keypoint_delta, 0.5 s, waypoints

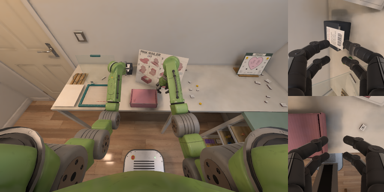R 145 572 447, 0 100 9, 100 0 -2, 27, tips 19 -22 147, 18 22 147, -18 22 147, -18 -22 147. L -170 551 668, 1 63 77, -1 77 -63, 24, tips 19 20 147, 18 -20 146, -18 -19 147, -18 20 146. Base. Head 0 56. Camera 724, 0 82 57, 100 0 0

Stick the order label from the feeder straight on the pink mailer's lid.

R500505508496500499505499499t500500500i500501500m500500500r500500500 L500505508500505497500499503t500500501i500499501m500500500r500500501 B500500500
